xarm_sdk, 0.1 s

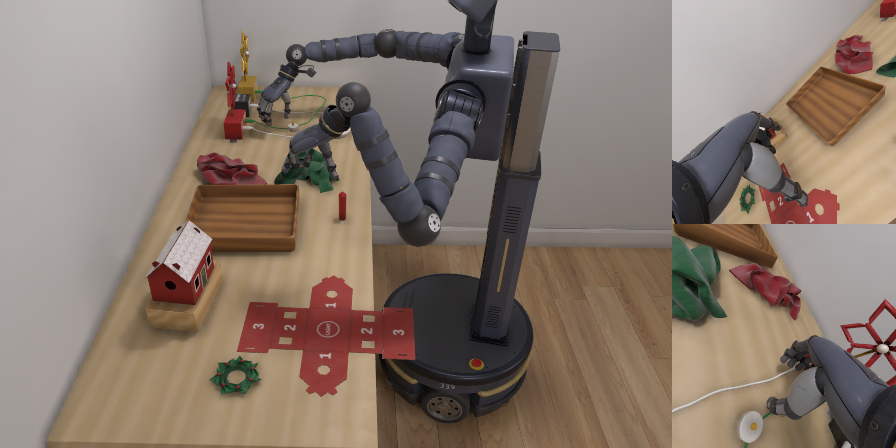R 692 -206 67, 0 0 -100, 58 81 0, 58, tips 15 10 124, 21 83 125, 4 84 125, -12 84 122, -27 86 109. L 383 465 283, 0 0 -100, -100 0 0, 72, tips 15 12 123, 15 -106 124, 6 -43 74, -10 -40 66, -21 -39 60. Base. Camera 23 1665 1022, 20 -79 -58, -97 -24 -1
right.set_servo_cartesian([692.2, -206.4, 66.8, 179.9, 0.1, 144.6])
right.set_gripper_position(513)
right.move_thumb(15.2, 10.5, 124.1)
right.move_index(21.0, 83.3, 125.4)
right.move_middle(4.0, 83.5, 125.1)
right.move_ring(-12.4, 84.0, 121.7)
right.move_little(-27.4, 85.9, 109.3)
left.set_servo_cartesian([382.6, 464.5, 282.5, 180.0, 0.0, -90.0])
left.set_gripper_position(635)
left.move_thumb(15.1, 12.3, 123.0)
left.move_index(15.4, -105.6, 123.8)
left.move_middle(6.0, -43.4, 74.0)
left.move_ring(-9.7, -39.9, 66.2)
left.move_little(-21.5, -39.1, 59.7)
base.move(0.0, 0.0, 0.0)

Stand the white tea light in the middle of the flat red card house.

right.set_servo_cartesian([684.8, -217.1, 65.6, 179.9, 0.1, 144.6])
right.set_gripper_position(516)
right.move_thumb(15.4, 10.1, 124.1)
right.move_index(20.9, 82.9, 125.6)
right.move_middle(4.1, 84.5, 125.4)
right.move_ring(-12.4, 83.5, 121.7)
right.move_little(-27.5, 85.7, 109.6)
left.set_servo_cartesian([382.4, 464.5, 282.6, 180.0, 0.0, -90.0])
left.set_gripper_position(634)
left.move_thumb(15.0, 12.0, 123.1)
left.move_index(15.6, -105.7, 124.2)
left.move_middle(6.0, -43.3, 73.9)
left.move_ring(-9.8, -40.0, 66.0)
left.move_little(-21.3, -39.1, 59.6)
